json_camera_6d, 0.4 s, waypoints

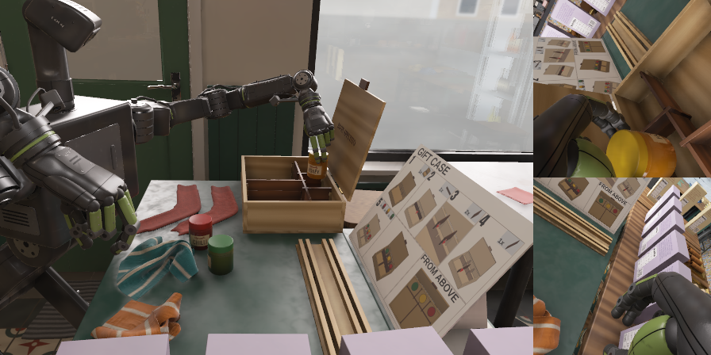R -224 86 544, -4 92 39, 100 6 -3, 28, tips 15 25 124, 24 69 125, 6 69 125, -10 40 66, -22 39 59. L 154 -67 1184, 23 89 39, -8 -38 92, 49, tips 16 -14 125, 24 -78 125, 6 -78 125, -10 -43 56, -22 -41 51. Base. Camera 1347, 4 -92 -38
{"right": {"position": [-0.224, 0.086, 0.544], "rotation": [0.045, -0.389, 0.920, 0.998, 0.055, -0.025], "gripper": 0.028, "thumb": [0.015, 0.025, 0.124], "index": [0.024, 0.069, 0.125], "middle": [0.006, 0.069, 0.125], "ring": [-0.010, 0.040, 0.066], "little": [-0.022, 0.039, 0.059]}, "left": {"position": [0.154, -0.067, 1.184], "rotation": [-0.971, 0.241, 0.012, -0.084, -0.385, 0.919], "gripper": 0.049, "thumb": [0.016, -0.014, 0.125], "index": [0.024, -0.078, 0.125], "middle": [0.006, -0.078, 0.125], "ring": [-0.010, -0.043, 0.056], "little": [-0.022, -0.041, 0.051]}, "base": [0.000, 0.000, 0.000]}

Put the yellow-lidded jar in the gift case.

{"right": {"position": [-0.224, 0.086, 0.544], "rotation": [0.045, -0.390, 0.920, 0.998, 0.055, -0.026], "gripper": 0.028, "thumb": [0.015, 0.025, 0.124], "index": [0.024, 0.068, 0.125], "middle": [0.006, 0.069, 0.125], "ring": [-0.010, 0.040, 0.066], "little": [-0.021, 0.039, 0.059]}, "left": {"position": [0.153, -0.059, 1.187], "rotation": [-0.970, 0.241, 0.013, -0.084, -0.386, 0.919], "gripper": 0.035, "thumb": [0.018, -0.041, 0.119], "index": [0.023, -0.065, 0.123], "middle": [0.006, -0.065, 0.122], "ring": [-0.010, -0.043, 0.056], "little": [-0.021, -0.041, 0.051]}, "base": [0.000, 0.000, 0.000]}
